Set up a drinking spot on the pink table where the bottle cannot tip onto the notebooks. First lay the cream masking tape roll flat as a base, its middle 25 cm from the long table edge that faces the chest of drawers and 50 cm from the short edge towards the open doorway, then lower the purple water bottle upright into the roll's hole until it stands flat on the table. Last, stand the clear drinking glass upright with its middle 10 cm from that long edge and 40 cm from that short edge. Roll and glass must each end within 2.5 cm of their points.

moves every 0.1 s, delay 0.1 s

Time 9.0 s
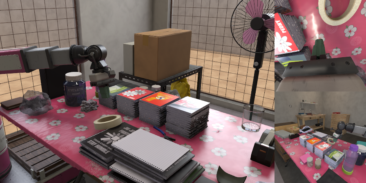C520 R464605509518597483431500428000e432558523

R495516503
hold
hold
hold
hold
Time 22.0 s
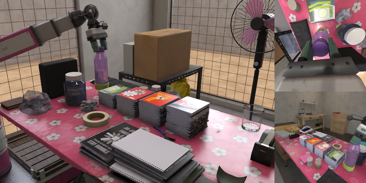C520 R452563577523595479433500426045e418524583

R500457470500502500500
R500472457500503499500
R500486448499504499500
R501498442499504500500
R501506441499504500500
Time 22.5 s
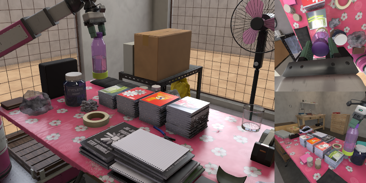C520 R453545559522595479430501428045e419509568

R501510441500504500500
R501510442499504500500
R501510441499504500500
R501510441499504500500
R501512442500504500500
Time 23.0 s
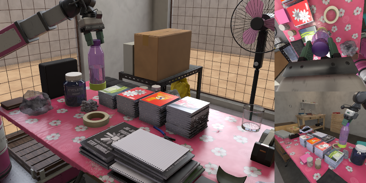C520 R454550529521595477426500433045e421513543

R501514445500504500500
R501518452499503500500
R501521462499502500500
R500521476500502500500
R500518489
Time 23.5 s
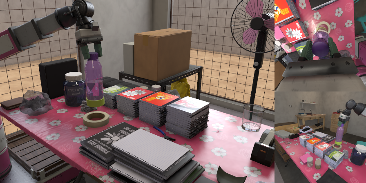C520 R455558505519595476422500437045e422521521

R499513498
R499507501
R499503501
hold
hold
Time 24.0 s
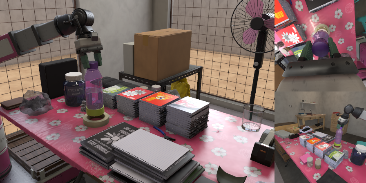C520 R455566500519595476421500439045e422527518

hold
hold
hold
R500496502
hold
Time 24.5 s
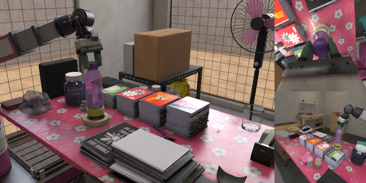C520 R455567500519595476421500439045e422527518

hold
hold
R500504501
R500511501
R500515501
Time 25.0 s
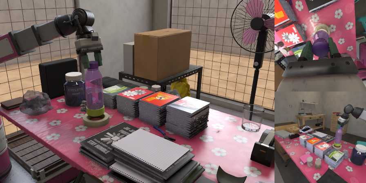C520 R455567500519595476421500439045e423528518

R499514501
R499513501
R499512501
R500508501
R500504501
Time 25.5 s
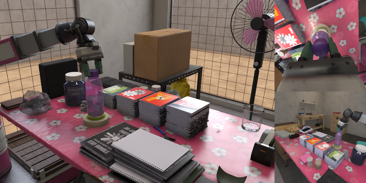C520 R455575500519595476421500439045e422535518

R500501501
hold
hold
R499502501500500500540
R499502501500500500540
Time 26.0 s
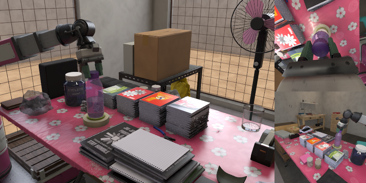C520 R455576500519595476421500439045e422536519

R500502501500500500540
R500502500500500500537
hold
hold
R500493501
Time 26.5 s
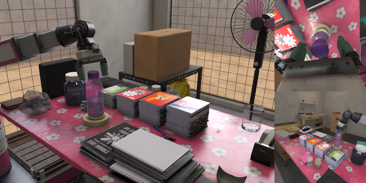C520 R455578500519595476421500439094e422537519

R500483501
R502475501
R506471501
R517475499
R533483497500501500500
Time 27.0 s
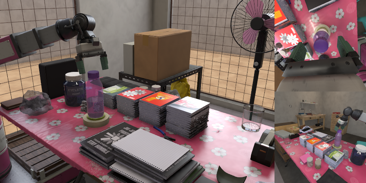C520 R456569500519595476421500439094e424530518

R547492495
R555499495499502499500
R558504495499502499500
R559507495
R559508494500502500500
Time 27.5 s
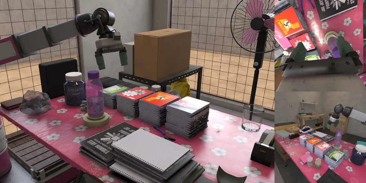C520 R479566498519595475420500440094e446526516

R559508494
R559508494499502500500
R559507495499502499500
R559508495
R558507495500502499500
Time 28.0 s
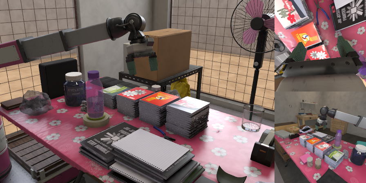C520 R509571495518595473418499443094e476530514

R558508495
R559508495500502500500
R559508494499502500500
R558507494499502499500
R558507494
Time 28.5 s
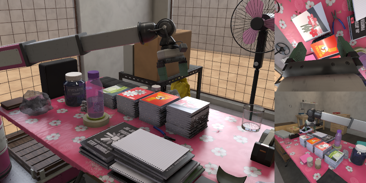C520 R539576492517595473416499446094e506533511

R558508494500502499500
R559507495
R559507495500502500500
R559507495499502500500
R559508494
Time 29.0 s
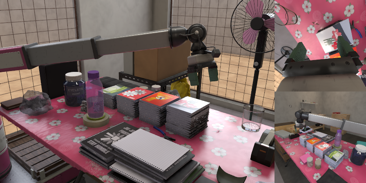C520 R569581489517594472414500448094e535537508

R558508495500502499500
R558508494500502499500
R558510494
R557512494499501500500
R551516495499502500500
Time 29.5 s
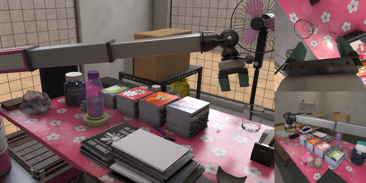C520 R596586487516594471413500451094e565542506

R542520496
R528521497500501499500
R513519499
R503514501
R499508501
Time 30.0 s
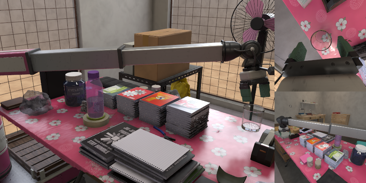C520 R617597485516594470412500453094e584551504

R499503501
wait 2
R500498501
hold
R500499501
R500505500
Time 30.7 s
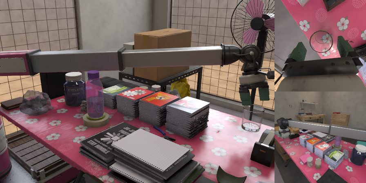C520 R617600485516594470412500453094e584554504

R500512500
R500518500
R500519500
R500516500
R500511500
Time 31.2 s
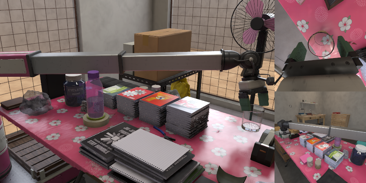C520 R617607485516594470412500453094e584560504

R500505501
R499503501
hold
hold
hold
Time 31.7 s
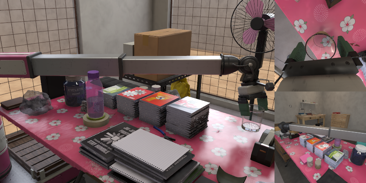C520 R617611485516594470412500453094e584564504

hold
hold
R500498500
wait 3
R500497500500500500460
R500498500500500500460
R499498501500500500460
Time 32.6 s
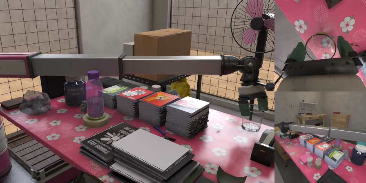C520 R617611484516594470412500453085e584564504

R499498501500500500490
R499492501500500500490
R500480501500500500490
R499463501
R498449501
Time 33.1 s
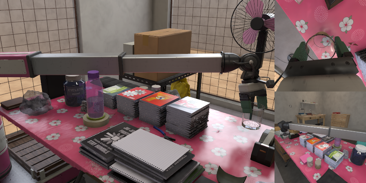C520 R617606484516594470412500453079e584561504

R493442499
R485441496500501500500
R473448493500502500500
R462457490499503500500
R453470487499504500500
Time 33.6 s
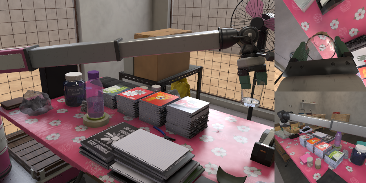C520 R610580482516594470411500454079e579538502

R447481485500504500500
R444490484500504500500
R443495484500504500500
R443497484500504500500
R443497484500504500500
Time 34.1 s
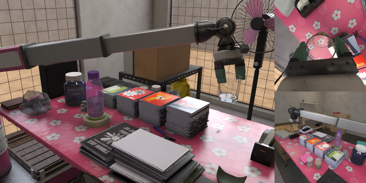C520 R583574473514594469408500461079e555530496

R442497484500504500500
R442497483500504500500
R443497485500504500500
R443497487500504500500
R442497488500505501500
